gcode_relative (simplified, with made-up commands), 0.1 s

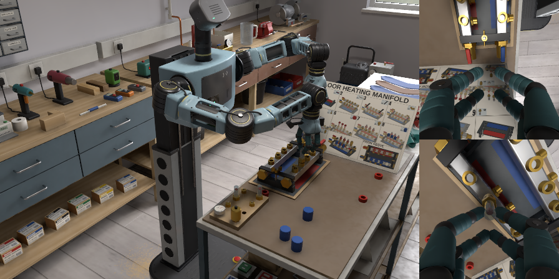R 463 91 139, -2 1 -100, -77 63 2, 10, tips 19 -12 131, 19 15 131, -19 6 128, -19 -5 128. L 392 280 230, 0 0 -100, -100 8 0, 15, tips 19 15 131, 19 -16 131, -19 -15 131, -19 16 131. Base. Camera 996 -1211 889, -54 71 -46, 80 60 -2

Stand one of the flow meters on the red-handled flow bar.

T1 G91 G1 X0.6 Y-4.2 Z0.1 A0.0 B0.0 C-12.5 S0.0
T1 M100 (index) 0.0 -1.0 0.0
